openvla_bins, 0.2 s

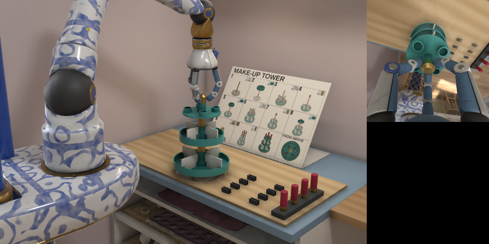R 55 -77 1442, 0 95 31, 53 26 -81, 29, tips 0 -23 146, 20 11 146, -19 11 146. Camera 626, 0 -95 -31

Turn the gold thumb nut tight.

127 128 128 128 53 104 54 128 128 128 129 128 128 126 129 128
